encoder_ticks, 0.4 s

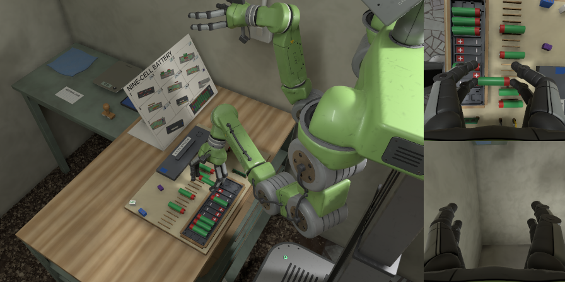R joints -3 -6 58 109 147 98 61, 613 -183 549, 98 0 -18, 0 100 0, 126, tips 18 -74 147, 18 74 147, -18 74 147, -18 -74 147. L joints -31 -8 46 63 99 144 -33, 461 86 80, 4 42 -91, 100 -1 4, 58, tips 18 37 147, 18 -37 147, -18 -39 147, -18 39 147. Torso joints 814. Base. Camera 51 703 1120, 35 -57 -75, -85 -52 0
2008,1981,2712,3292,3717,3158,2745,126,18,-74,147,18,74,147,-18,74,147,-18,-74,147,1692,1960,2576,2769,3169,3690,1677,58,18,37,147,18,-37,147,-18,-39,147,-18,39,147,814,0,0,2048

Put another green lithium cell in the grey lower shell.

2009,1983,2710,3289,3718,3156,2746,126,18,-74,147,18,74,147,-18,74,147,-18,-74,147,1636,1812,2604,2889,3148,3712,1721,58,18,37,147,18,-37,147,-18,-33,147,-18,34,147,814,0,0,2048
